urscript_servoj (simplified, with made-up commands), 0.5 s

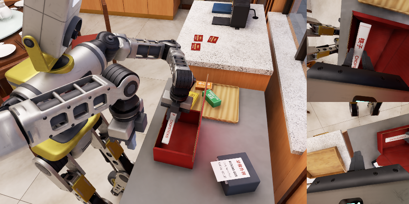R joints 134 31 -109 113 -54 82 -118, 347 -91 1111, 0 0 -100, -19 98 0, 0. L joints 56 53 -58 121 83 -105 -16, 339 205 918, -15 -3 -99, 97 19 -15, 25. Torso joints 414. Base. Camera 579 -376 1600, -36 64 -69, 89 46 -4
right: servoj([2.3359, 0.5434, -1.9023, 1.9669, -0.9406, 1.4360, -2.0654])
right: rq_move(255)
left: servoj([0.9696, 0.9181, -1.0197, 2.1103, 1.4417, -1.8380, -0.2778])
left: rq_move(197)
set_torso([0.414])
set_base([0.000, 0.000, 0.0000])

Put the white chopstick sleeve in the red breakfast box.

right: servoj([2.3350, 0.5439, -1.9029, 1.9678, -0.9418, 1.4344, -2.0652])
left: servoj([0.9412, 0.9462, -1.1273, 2.1103, 1.3714, -1.7200, -0.2934])
left: rq_move(204)
set_base([0.000, 0.000, -0.0001])
